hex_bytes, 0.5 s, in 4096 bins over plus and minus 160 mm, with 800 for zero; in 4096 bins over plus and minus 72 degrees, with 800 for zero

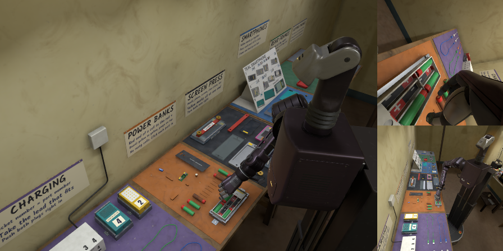R 169 1006 803, -35 89 28, -63 0 -77, 23, tips 13 15 105, 13 64 106, 5 37 62, -8 34 56, -18 33 50. Base. Camera 1885, 1 62 79, 100 -2 0

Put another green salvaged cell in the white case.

56ABFFA3D80B711811B36800800800800800800800800800800800800800800800800800800
